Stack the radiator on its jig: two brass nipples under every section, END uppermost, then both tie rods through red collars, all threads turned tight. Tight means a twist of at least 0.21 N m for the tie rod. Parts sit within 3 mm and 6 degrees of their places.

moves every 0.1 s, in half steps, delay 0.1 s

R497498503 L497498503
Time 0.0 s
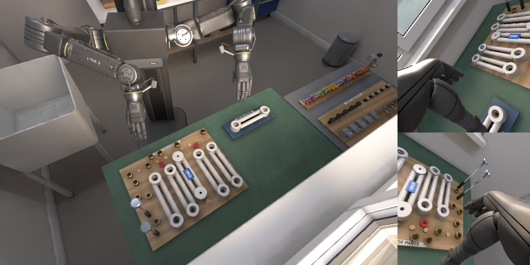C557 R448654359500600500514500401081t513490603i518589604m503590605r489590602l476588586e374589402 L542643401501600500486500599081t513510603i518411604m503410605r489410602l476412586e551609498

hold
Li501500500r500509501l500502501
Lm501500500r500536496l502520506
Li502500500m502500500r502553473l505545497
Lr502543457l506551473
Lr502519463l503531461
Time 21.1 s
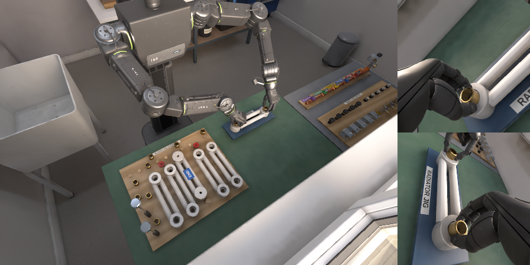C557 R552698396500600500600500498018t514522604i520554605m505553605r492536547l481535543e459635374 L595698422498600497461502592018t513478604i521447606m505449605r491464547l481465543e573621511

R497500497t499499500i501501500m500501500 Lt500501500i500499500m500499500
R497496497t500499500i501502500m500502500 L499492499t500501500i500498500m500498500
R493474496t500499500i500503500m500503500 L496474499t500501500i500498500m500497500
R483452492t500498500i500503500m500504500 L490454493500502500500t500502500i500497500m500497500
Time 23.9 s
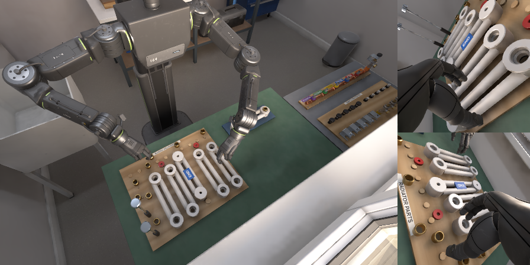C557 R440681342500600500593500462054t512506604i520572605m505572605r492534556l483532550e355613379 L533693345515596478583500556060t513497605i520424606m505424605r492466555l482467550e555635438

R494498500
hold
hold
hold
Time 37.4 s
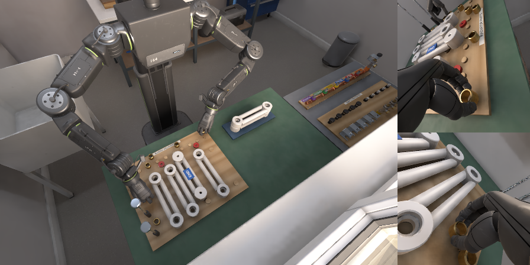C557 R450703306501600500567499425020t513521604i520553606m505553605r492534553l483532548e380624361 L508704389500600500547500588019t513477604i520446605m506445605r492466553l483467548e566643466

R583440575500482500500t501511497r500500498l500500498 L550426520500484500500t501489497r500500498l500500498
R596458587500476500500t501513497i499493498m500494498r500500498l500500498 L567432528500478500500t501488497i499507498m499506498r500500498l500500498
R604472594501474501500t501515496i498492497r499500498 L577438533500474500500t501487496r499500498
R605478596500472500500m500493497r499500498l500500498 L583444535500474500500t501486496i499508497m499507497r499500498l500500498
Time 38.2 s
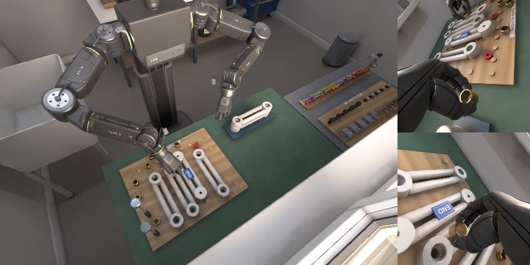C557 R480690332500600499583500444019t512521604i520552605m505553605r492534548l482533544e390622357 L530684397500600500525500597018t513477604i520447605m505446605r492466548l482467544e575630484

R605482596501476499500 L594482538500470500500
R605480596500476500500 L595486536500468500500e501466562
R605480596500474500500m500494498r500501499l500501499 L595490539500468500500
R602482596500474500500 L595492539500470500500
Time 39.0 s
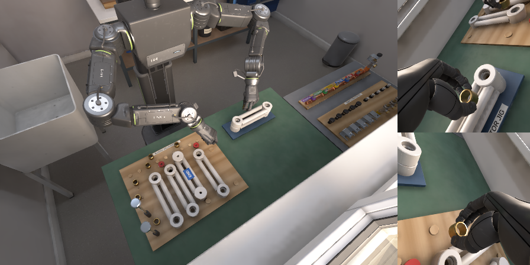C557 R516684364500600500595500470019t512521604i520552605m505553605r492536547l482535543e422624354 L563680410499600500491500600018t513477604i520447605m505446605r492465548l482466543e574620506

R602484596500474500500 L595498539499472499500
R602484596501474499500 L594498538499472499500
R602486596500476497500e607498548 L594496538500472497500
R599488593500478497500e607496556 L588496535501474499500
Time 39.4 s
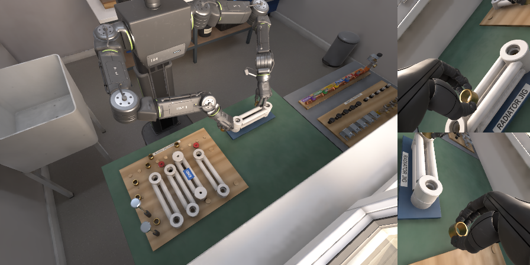C557 R534682380499600500599501485019t512521604i520552605m505553605r492536547l482535543e441624359 L580680416499600500475500597018t513477604i520447605m505446605r492465548l482466543e573617512

R585490579499482499500 L571496530501478499500
R566492561499486499500 L553498523500484500500t500486496r500499499l500499499
R539496537500490497500 L529498514
L511498505
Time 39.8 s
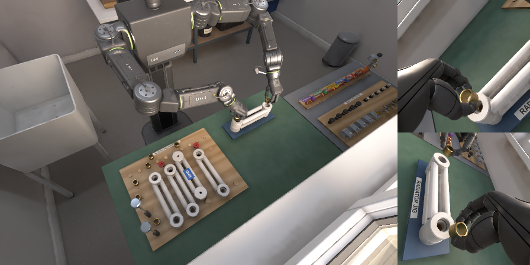C557 R550680394500600500600500496019t512521604i520552605m505553605r492536547l482535543e457623368 L593680422499600500462500593018t513477604i520447605m505446605r492465548l482466543e572616515

hold
R497498500
hold
hold
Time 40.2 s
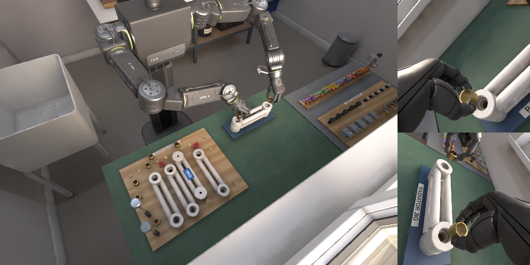C557 R553680396501600500600499499019t512521604i520552605m505553605r492536547l482535543e459624370 L595680422499600500461500592018t512477604i520447605m505446605r492464547l482465543e572615515

hold
hold
R493498499
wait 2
Rt503515496i499493498l500501500
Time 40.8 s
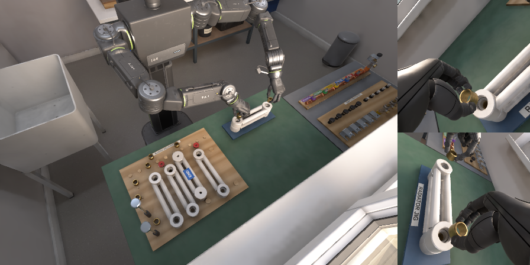C557 R552680396501600500600499499019t512521604i520552605m505553605r492536547l482535543e459624369 L595680422499600500461500592018t512477604i520447605m505446605r492464547l482465543e572615515

hold
hold
R497518503 L496512501
R500538506 L494526500
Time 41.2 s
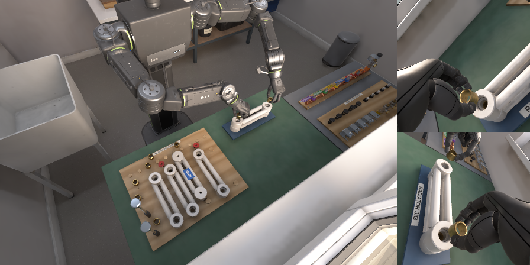C557 R552680396501600500600499499019t513521604i520553605m505553605r492536547l482535543e459624369 L595680422499600500461500592018t512477604i520447605m505446605r492464547l482465543e572616515

R500548506 L494534500
R499544504 L497534500
R497528503500500500500 L497528500
L496524501
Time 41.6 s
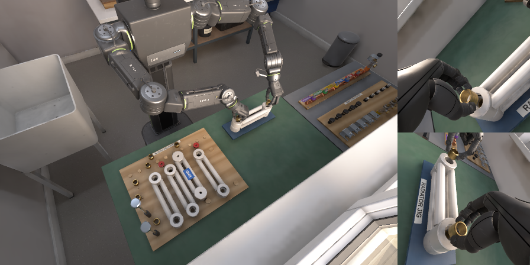C557 R553687396501600500600499499019t513521604i520553606m505553605r492536547l482535543e459628371 L595685422499600500461500592018t512477604i520447605m505446605r492464547l482465543e572617514

L496516501
hold
hold
hold
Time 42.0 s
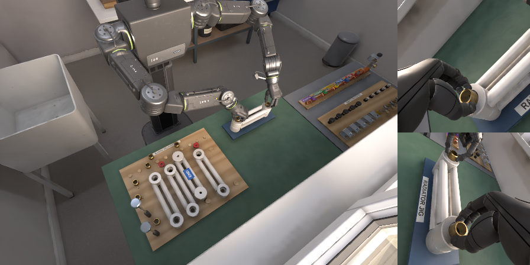C557 R552689397500600500600500499019t513521604i520553606m505553605r492536547l482535543e460629371 L595689422499600500461500592018t512477604i520447605m505446605r492464547l482465543e572618513

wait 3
L497496500
hold
hold
Rt501507499i500496499m500497499 Lt501493499i499504499m500503499
R497496500t500499500i500499500m500499500 L496496499t501500500i500500501m500501500
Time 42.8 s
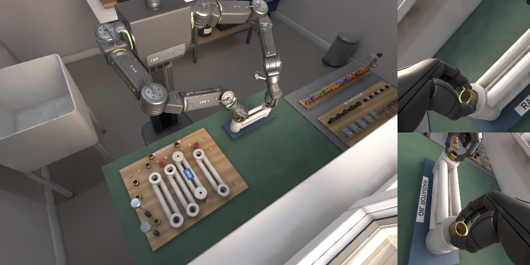C557 R552689397500600500600500499019t513521604i520553606m505553605r492536547l482535543e460629371 L595689422499600500461500592018t512477604i520447605m505446605r492464547l482465543e572618513

Ri500501500m500501500 Lt500501500i500499500m500499500
R497492500t500499500i499502500m500502500 L496490499t500501500i500498500m500498500
R493472499t500499500i500503500m500503500 L494472500t500501500m500497500
R483450495500502500500t500498500i500503500m500503500e491468483 L489452492500502497500t500502500i500497500m500497500
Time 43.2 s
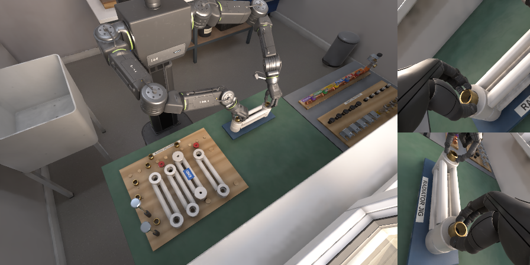C557 R553688397500600500600500499023t513519605i520555606m505555606r492536547l482535543e459629371 L595688422499600500461500592023t512480605i520445605m505444605r492464547l482465543e572618513

R450450477500504500500t500493500i500510500m500509500r500500502l500498502e460466461 L465452467499514496500t500508500i500491500m500492500r500500502l500501503
R413464461500508500500t500488500i500514500m500514500r500499503l500499502e428474445 L442466439497528492500t500513500i500485500m500487500r500501503
R384484444500512500500t500488500i500514500m500514500r500498504l501498505e400486437 L422484417497538489500t500515500i500483500m500484500r500502506l501501505
R373494439501512501500t500493500r500500504l501499503 L412494404497544489500m501489500l500500503
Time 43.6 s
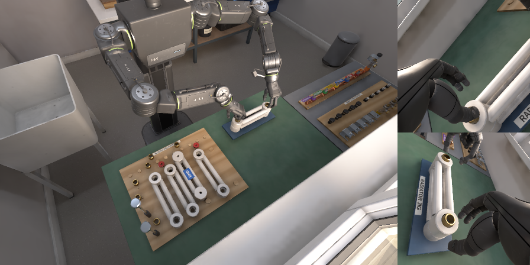C557 R544681392501600500600499496044t513510605i520567606m505566606r492535549l481534545e453624366 L589681416502600499470502595043t512489605i520433606m505433605r492465549l481466545e573617512

R372498437501512501500r500500503 L409500401497546489500r500500503l500500502e515528418
R370498439501512501500r500500503l500500501 L409502401496546487500r500500503l500500501e513524412
R370498439500512500500l500500501 L409502401496544487500m500499500r500500502l500500501
R369500440501512501500l500500501 L408502403494544489500r500500502l500500501
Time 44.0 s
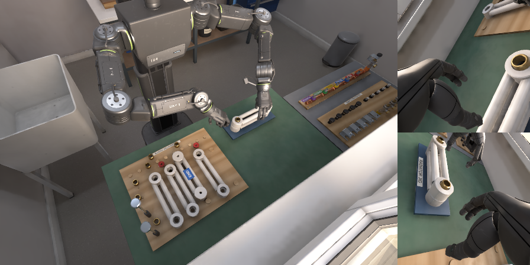C557 R523681382501600500599499488054t513506605i520572606m505572606r492534554l482533548e433623356 L574681399509600496496505600060t512497605i520425606m505425605r492466554l482466548e575622499

R369500440500512503500r500500501l500500501 L408504403494544489500l501501502
R370500439500514503500r500500501l500500501e366484495 L408506403494546489500
R370500439500514503500l500500501e367480505 L409510401496546487500
R370500439500512500500e367478517 L409510401496546487500
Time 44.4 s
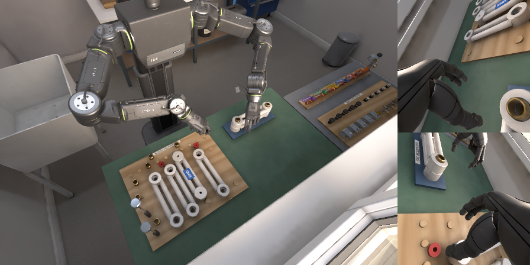C557 R501681371501600500598499481054t513506605i520572606m505572606r492534555l482533549e410621353 L559682382513599490523507597060t512497605i520425606m505424605r492466556l482467550e575627483

R370500439500512500500l500500501 L411514403496544487500
R370500439501512501500 L411514403496544487500
R370500439500512503500 L412516404494544489500e457510389
R372500440500512503500 L412518404494544489500
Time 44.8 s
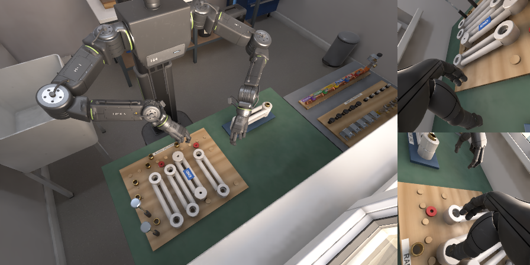C557 R479681360501600500596499474054t513506605i520572606m505572606r492534555l482533550e387618357 L544685364517597484548506587060t512497605i520425606m505424605r492466556l482467550e571630464

R373500439499512501500 L413520405494544489500
R374498440500512500500 L415522404496544487500
R374498440500512500500 L415522404494544486500
R377498443501512501500 L416522405494544489500
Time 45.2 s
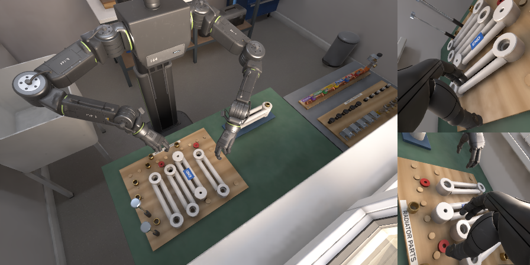C557 R457681350501600500594499467054t513506605i520572606m505572606r492534555l482533550e367615367 L529689347518596478570503571060t512497605i520425606m505424605r492466556l482467550e561632445

R393498450500512503500 L428518419496538490500
R417498462499510501500 L445514439496530493500
R449498478 L467508465
hold
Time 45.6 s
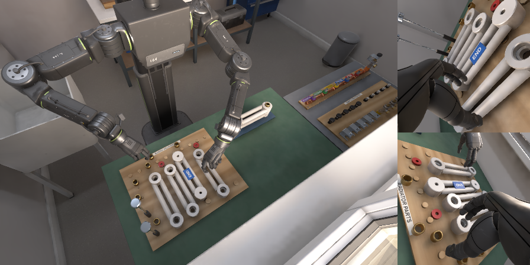C557 R440681341500600500592500461054t513506605i520572606m505572606r492534555l482533550e355613378 L517692334518594472584500554060t512497605i520425606m505424605r492466556l482467550e545635429

L499500499499502499500
hold
hold
hold
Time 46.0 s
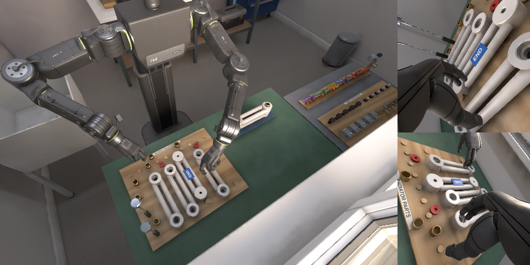C557 R438681341500600500592500460054t513506605i520572606m505572606r492534555l482533550e353612380 L516692332518594471585500553060t512497605i520425606m505424605r492466556l482467550e542636427

hold
hold
R504498504 L503498506
hold
R504498504
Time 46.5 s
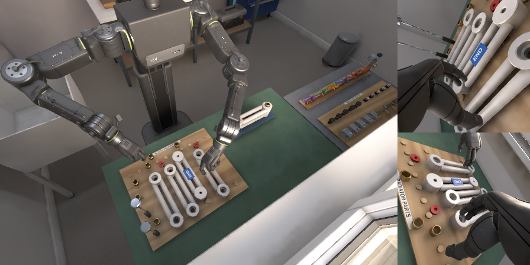C557 R438681341500600500592500460054t513506605i520572606m505572606r492534555l482533550e353612380 L516692332518594471585500553060t512497605i520425606m505424605r492466556l482467550e542636427

L500498506
hold
hold
hold
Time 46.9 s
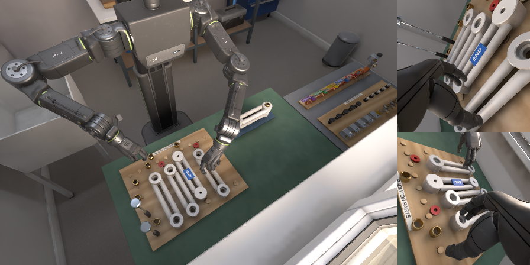C557 R439681341500600500592500460054t513506605i520572606m505572606r492534555l482533550e354612380 L517692333518594471585500553060t512497605i520425606m505424605r492466556l482467550e542636428

L499518504
L497536506
L497554506
L499558504
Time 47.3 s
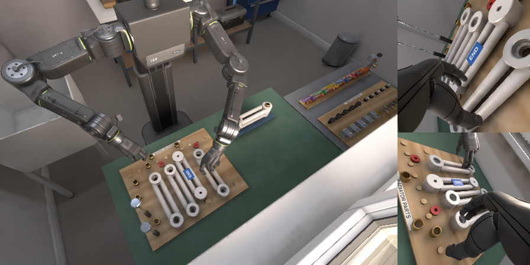C557 R439681341500600500592500460054t513506605i520572606m505572606r492534555l482533550e354612380 L516696333518594471585500553060t512497605i520425606m505424605r492466556l482467550e542637428

L499554504
L499544504
L501530504
hold
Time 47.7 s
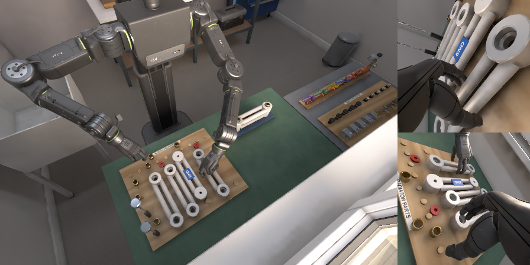C557 R439681341500600500592500460054t513506605i520572606m505572606r492534555l482533550e354612380 L516705333518594471585500553060t512497605i520425606m505424605r492466556l482467550e537642427

hold
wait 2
Lt500495500i499504500m500505500
hold
Li500504500m500505500
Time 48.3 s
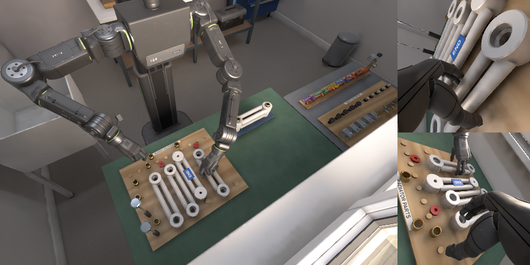C557 R439681341500600500592500460054t513506605i520572606m505572606r492534555l482533550e354612380 L516707333518594471585500553058t512496605i520425606m505425605r492466556l482467550e536643427

Lt500496500i500504500m500499500
Lt500496500i500504500m500499500
Lt500496500i500499500
Li500501500m500502500
Lt501488499i499507499m500507499r500500498l500500499
Lt501480497i499513499m500511498l500500498
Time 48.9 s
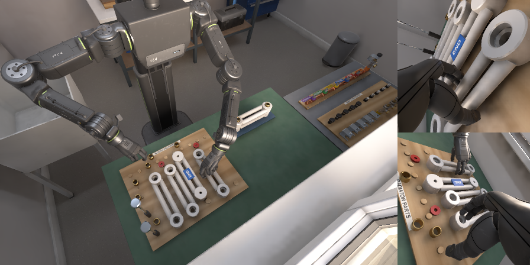C557 R439681341500600500592500460054t513506605i520572606m505572606r492534555l482533550e354612380 L516707333518594471585500553049t513489605i520429605m505428605r492466555l482467550e536643427

L499492504t502477496i499514499m500512498r500500497e503492497
L499472504t502476495i499514499m500513498l501500498e516482501
L500446506i499514498r500500498l501500498e530470504
L506420514497494500500m499512498r500500498e553460512
L516412527500486500500r500500498l500500498e567450526
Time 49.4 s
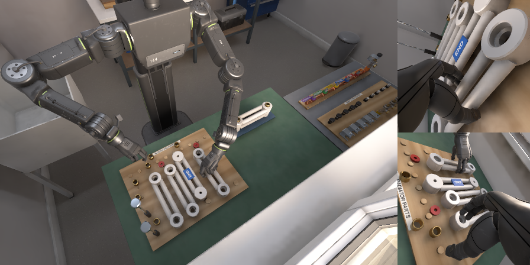C557 R439681341500600500592500460054t513506605i520572606m505572606r492534555l482533550e353612380 L516704333518594471585500553046t514489605i520431606m506430605r492466552l483467547e538641427

L529414548500472500500
L541426564500462503500t500475495r500500498l500500498
L551440580500456503500
L558448587500452503500t500475494r500500498l500499498
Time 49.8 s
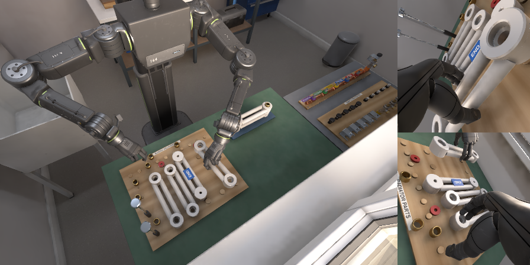C557 R439681341500600500592500460054t513506605i520572606m505572606r492534555l482533550e353612380 L521690339523594473577500564046t514489605i520431605m505430605r492466550l482467545e552632434

L564456592501452501500
L565464594500452500500
L561474587500452500500i499512499r499499499l500499499
L555480578500452500500
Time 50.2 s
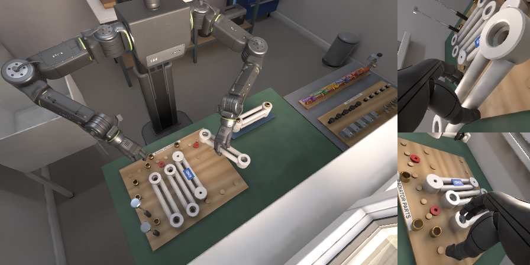C557 R439681341500600500592500460054t513506605i520572606m505572606r492534555l482533550e353612380 L531683354528594480557500582046t513489605i520432605m505430605r492467548l482466543e564628448

L552484573500452500500
L554488571500452500500
L555490575501452499500t500475495i499513498r500499499
L559492580503450500500e519498558
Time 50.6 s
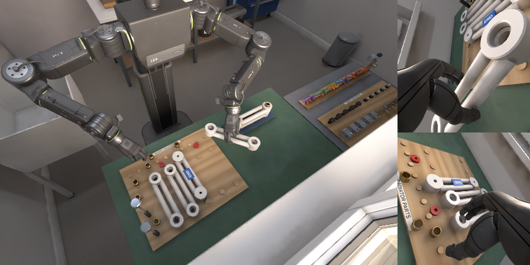C557 R439681341500600500592500460054t513506605i520572606m505572606r492534555l482533550e353612380 L541680367533594488531501595046t513489604i520431606m505430605r491466548l482465543e570628459

L561494584503450500500e519492560
L564494584500450500500
L564494584500452500500
L564494584500452500500
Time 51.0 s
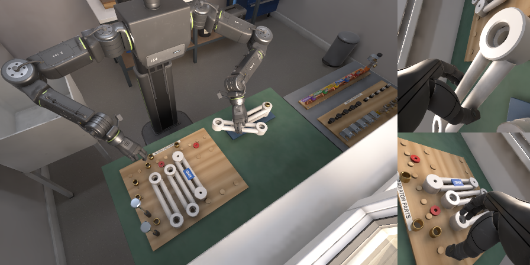C557 R439680341500600500592500460054t513506605i520572606m505572606r492534555l482533550e353612380 L551680380534594499503500600046t513489605i520431605m505430605r491465547l482465543e573628470

L562494585501452499500
L564494587501450499500
L564494587503450500500
L564494584501452499500
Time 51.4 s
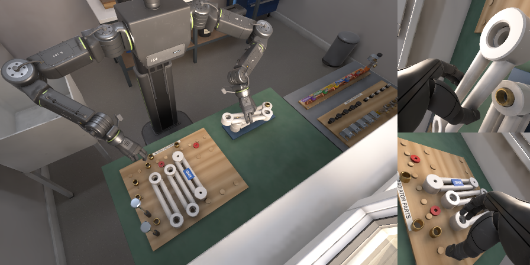C557 R439681341500600500592500460054t513506605i520572606m505572606r492534555l482533550e354612380 L562679395533594508475501597046t513489605i520432605m505430605r491465547l482465543e575627482

L554494571501458499500
L542494557501468499500
L525494535500480500500
hold
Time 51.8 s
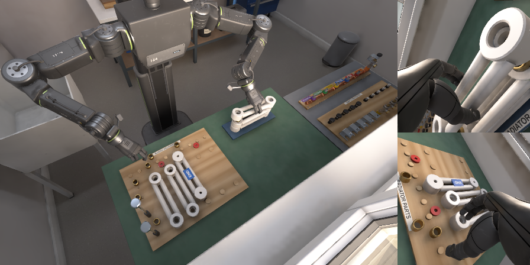C557 R439680341500600500592500460054t513506605i520572606m505572606r492534555l482533550e354612380 L572679407530594516452501587046t513489605i520432605m505430605r491465547l482465543e576626491

hold
hold
hold
hold
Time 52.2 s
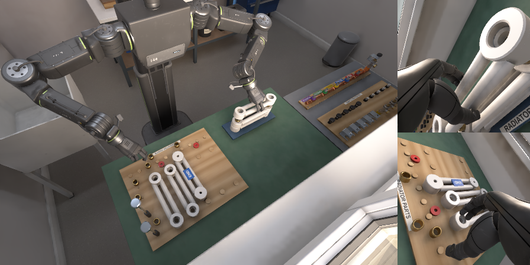C557 R439680341500600500592500460054t513506605i520572606m505572606r492534555l482533550e354612380 L573679409529594517448501585046t513489605i520432605m505430605r491465547l482465543e576625492

hold
L499498501
hold
hold
hold
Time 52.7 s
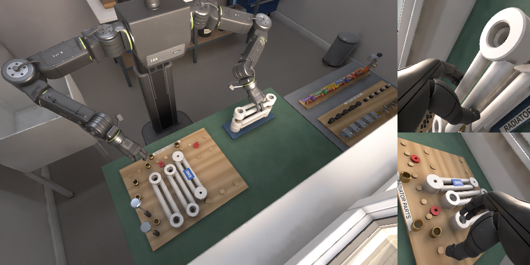C557 R439680341500600500592500460054t513506605i520572606m505572606r492534555l482533550e354612380 L573679409529594517448501585046t513489605i520432605m505430605r491465547l482465543e576625492

hold
L497510500506500497500e501500484
L499522499508500494500e500508477
L500530500e498510479
L500528500
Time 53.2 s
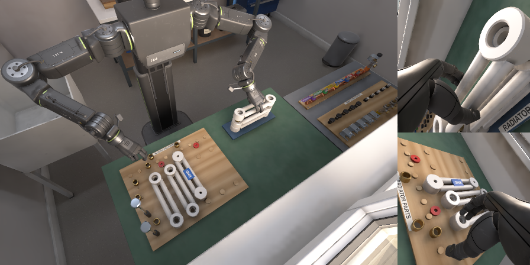C557 R439680341500600500592500460054t513506605i520572606m505572606r492534555l482533550e354612380 L573682409531593520448499585046t513489605i520432605m505430605r491465547l482465543e576626491

L500524503
L497520503
hold
L499504501
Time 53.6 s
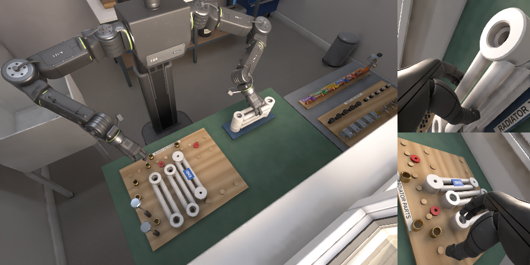C557 R439680341500600500592500460054t513506605i520572606m505572606r492534555l482533550e354612380 L573686409532592521448499585046t513489605i520432605m505430605r491465547l482465543e575628489

hold
L499498501
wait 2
R498506493500498500500 L499500501501500499500t500487498i499506499m500506499
R494512483 Lt500501500i500500501m500500501
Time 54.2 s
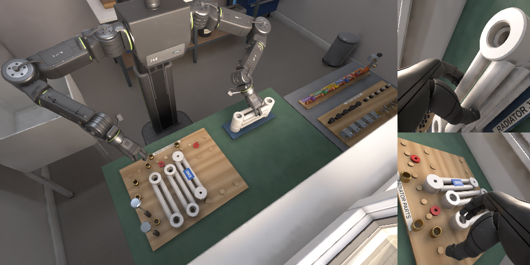C557 R439680341500600500592500460054t513506605i520572606m505572606r492534555l482533550e354612380 L573687409532592521448499585046t513489605i520432605m505430605r491465547l482465543e575628489

R491524466500496500500 Li500499500m500499500
R485532452500494500500 L499498501t500501500i500499500m500498500
R483540442500492500500 Lt500501500i500498500m500498500
R482544438500492500500 L500492503t500502500i500497500m500497500
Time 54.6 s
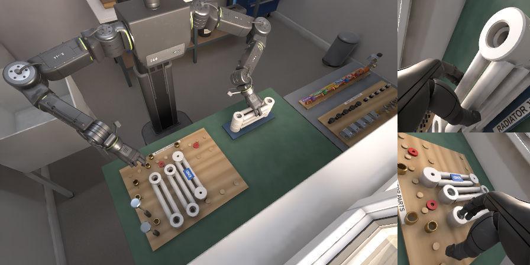C557 R437685335500600500593500463054t513506605i520572606m505572606r492534555l482533550e355613377 L573687409532592521448499585050t512492605i520430605m505428605r491465547l482465543e575628489

R482544438500492500500 L500472503t500504500i500496500
R482540441 L494448500t500503500i500499500m500500499e508462494
R485532452497496500500 L466436486499506504500m500501500r500501503l500500502e512438473
R490522468497496500500e521504481 L434438476499512507500l500501503e512426453
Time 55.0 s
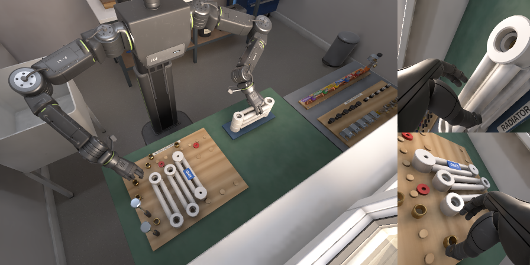C557 R434692324500600501594500467054t513506605i520572606m505572606r492534555l482533550e360615373 L573682409532592521448499586056t512495605i520427605m505426605r491465547l482465543e576626489

R494512483 L405454464497518511500t500499500m500501500r500501506l500502505e504440432
L386472457497522514500l500501503e499454421
R499500499 L378486454497524514500r500501503l500500503e490464407
L373494453497524514500r500500502e485458400
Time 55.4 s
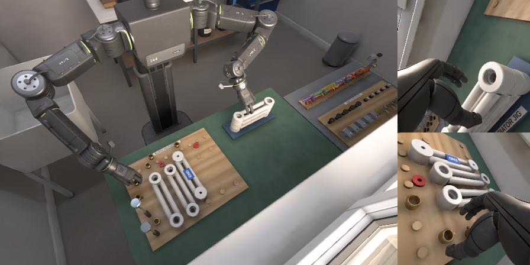C557 R433695321500600500595500469054t513506605i520572606m505572606r492534555l482533550e363616371 L556675402529594516458497591055t512495605i520427606m505427605r492466553l482467547e577616480

Re501498499 L373502453497522514500r500500502e475450390
L375510454497522514500l501500501e467460390
L378518454497524514500e463480397
L378522454496526516500e462508407
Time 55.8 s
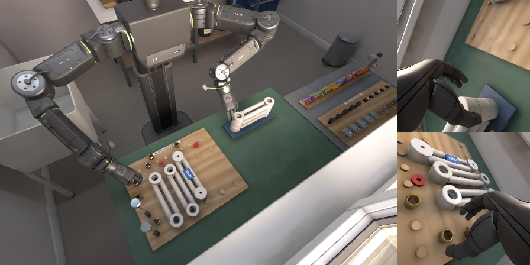C557 R433695320500600500595500469054t513506605i520572606m505572606r492534555l482533550e363616371 L535676393523597511471496596055t512495605i520427606m505427605r492467555l482467549e573608462

L379526453495526517500l500500501e457522414
L378534454495526517500
L380538454496526516500
L380540454496526516500
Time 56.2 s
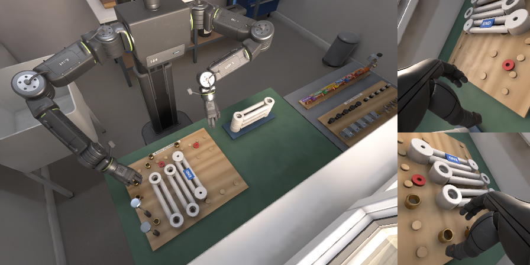C557 R433695320500600500595500469054t513506605i520572606m505572606r492534555l482533550e363616371 L514681385516598506486496599055t512495605i520427606m505427605r492467555l482467550e566611446

L380542454496526516500e442546433
L380542454495524517500e437544436
L380544454495524517500
L386544454495524514500
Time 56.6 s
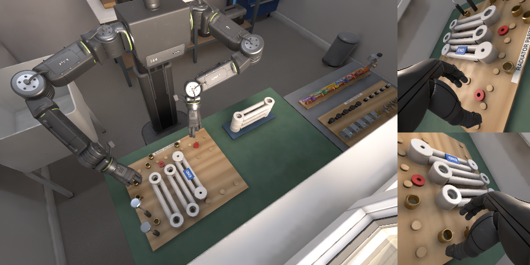C557 R433695320500600500595500468054t513506605i520572606m505572606r492534555l482533550e363616371 L493688377508600503501497600055t512495605i520427606m505427605r492467555l482467550e556618434

L402536461496522513500
L423528470496516510500
L454516484496510507500
L479508493
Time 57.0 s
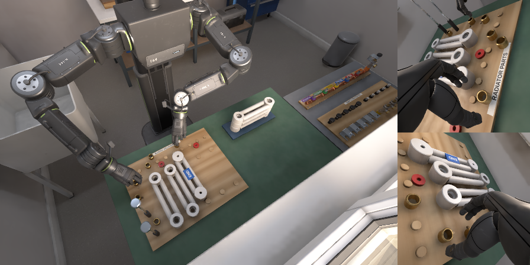C557 R433695320500600500595500469054t513506605i520572606m505572606r492534555l482533550e363616371 L476694370502600501513498599055t512495605i520427606m505427605r492467555l482467550e545625426

L494502500
hold
hold
hold
hold
